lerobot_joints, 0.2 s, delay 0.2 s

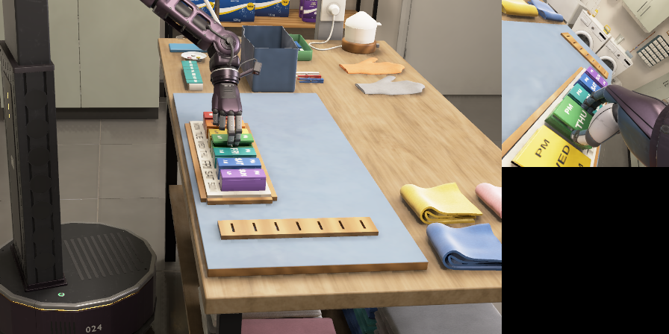R joints 88 97 -125 70 59 -53 100, 216 -711 78, 0 0 -100, -26 -97 0, 35, tips 12 15 104, 20 63 105, 5 63 105, -9 36 47, -18 35 43. Torso joints 743. Base. Camera -461 -2286 773, 38 83 -41, 92 -40 5
{"j1.pos": 87.8, "j2.pos": 96.8, "j3.pos": -124.9, "j4.pos": 69.6, "j5.pos": 59.2, "j6.pos": -53.3, "j7.pos": 100.5, "grip.pos": 44, "thumb_x.pos": 12.4, "thumb_y.pos": 15.1, "thumb_z.pos": 104.4, "index_x.pos": 19.6, "index_y.pos": 62.9, "index_z.pos": 105.2, "middle_x.pos": 4.9, "middle_y.pos": 63.1, "middle_z.pos": 105.0, "ring_x.pos": -8.6, "ring_y.pos": 36.1, "ring_z.pos": 47.0, "little_x.pos": -18.3, "little_y.pos": 35.2, "little_z.pos": 42.6, "t1.pos": 743.2, "forward.pos": 0.0, "left.pos": 0.0, "turn_left.pos": 0.0}

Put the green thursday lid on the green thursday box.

{"j1.pos": 87.0, "j2.pos": 95.6, "j3.pos": -126.3, "j4.pos": 68.5, "j5.pos": 60.2, "j6.pos": -51.7, "j7.pos": 101.7, "grip.pos": 25, "thumb_x.pos": 13.8, "thumb_y.pos": 31.2, "thumb_z.pos": 101.3, "index_x.pos": 18.7, "index_y.pos": 54.9, "index_z.pos": 104.3, "middle_x.pos": 5.0, "middle_y.pos": 55.7, "middle_z.pos": 103.0, "ring_x.pos": -8.7, "ring_y.pos": 36.3, "ring_z.pos": 47.0, "little_x.pos": -18.0, "little_y.pos": 35.2, "little_z.pos": 42.5, "t1.pos": 743.2, "forward.pos": 0.0, "left.pos": 0.1, "turn_left.pos": 0.0}
